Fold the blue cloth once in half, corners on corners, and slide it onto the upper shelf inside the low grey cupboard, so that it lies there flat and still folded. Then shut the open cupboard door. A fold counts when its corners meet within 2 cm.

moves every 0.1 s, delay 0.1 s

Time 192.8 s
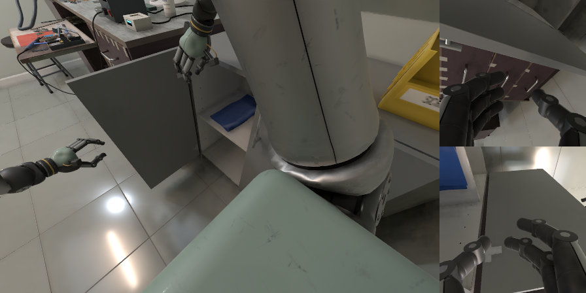C550 R476563386463591521431489428018t500461645i523515647m500496641r477515647e497479298 L374628354539541583505589454033t500533645i523483647m500483647r477483647e383585226

R502465498503499503500 L515516527t500488499i500505499m500505499r500505499
R502468498502500503500 L522512525500500502500t500488499
R502472499502500502500 L521510521500499501500t500490500i500501500m500501500r500501500
R501475499502499502500e500499497 L517507516t500495498i500504499m500504499r500504499
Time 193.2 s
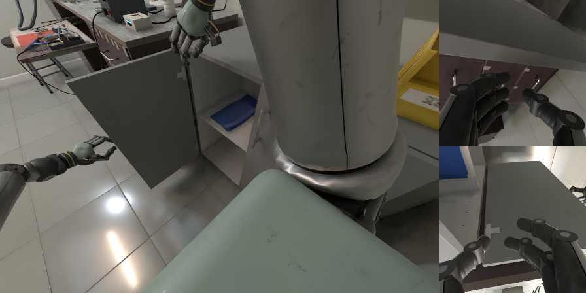C551 R476549385459588524432489427018t500461645i523515647m500496641r477515647e502474293 L380635365538543582498589454014t500520645i523488646m500488646r477488646e390582241

R501479499502499502500 L514505512t500499500i500501500m500501500r500501500
R501488499 L508502507t500498500
Lt500497501
Lt500496500i500499500m500499500r500499500
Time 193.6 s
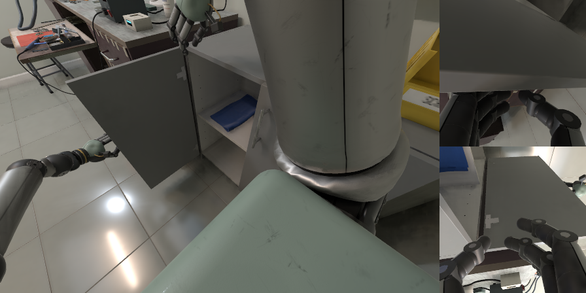C551 R477542385458587526433489427018t500461645i523515647m500496641r477515647e503474291 L385637370537544582498589454009t500516645i523490646m500490646r477490646e395583247

Lt500494498i500503499m500503499r500503499
Lt500498500i500499500m500499500r500499500
hold
L501498498
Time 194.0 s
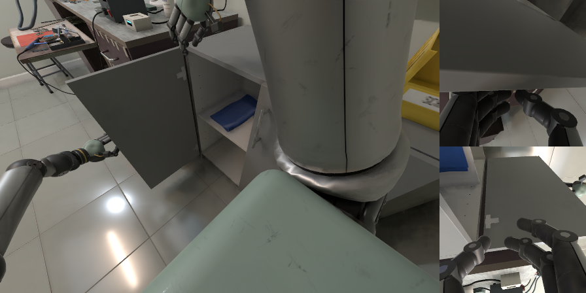C551 R477542385458587526433489427018t500461645i523515647m500496641r477515647e503474291 L385637370537544582498589454004t500512644i523490646m500490646r477490646e395583247

hold
L501498498
hold
hold
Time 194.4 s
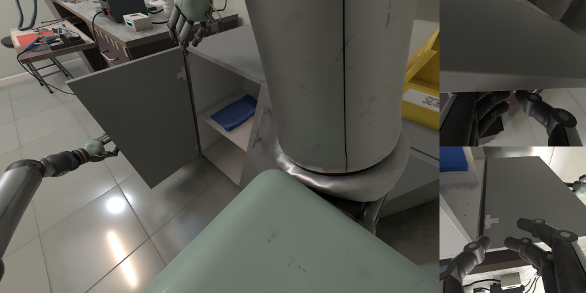C551 R477542385458587526433489427018t500461645i523515647m500496641r477515647e503474291 L385637369537544582498589454006t500513645i523489646m500489646r477489646e395583246

hold
Rt500509500i500513500m500530505r500513500 L505499499
Rt500506500i500517500m500529505r500517500 L509499499
Rt500501500i500517500m500530504r500517500 L511499498
Rt500494500i500515499m500520501r500515499 L512499496
